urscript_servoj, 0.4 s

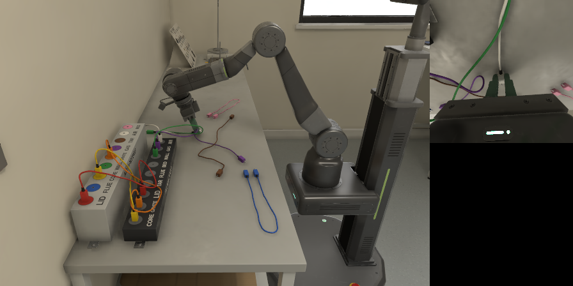R joints 3 41 67 -3 92 -8, 556 -103 22, -34 -4 -94, 10 -99 0, 13. Torso joints 253. Base. Camera 494 1053 567, -1 -89 -46, -100 1 0
servoj([0.0506, 0.7223, 1.1670, -0.0574, 1.5988, -0.1447])
rq_move(225)
set_torso([0.253])
set_base([0.000, 0.000, 0.0000])

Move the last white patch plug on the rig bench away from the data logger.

servoj([0.0510, 0.5781, 1.4014, -0.0576, 1.5093, -0.1398])
rq_move(255)
set_base([0.000, 0.000, 0.0001])
